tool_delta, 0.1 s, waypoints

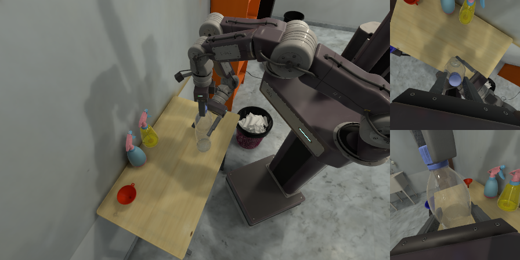R -6 751 518, -53 41 -74, -81 0 58, 73. L 4 618 531, 1 100 0, 15 0 99, 45. Camera 943, -4 82 57, 100 5 0

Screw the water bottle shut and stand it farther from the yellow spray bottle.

R500500500500500500497 L500500499500501413500
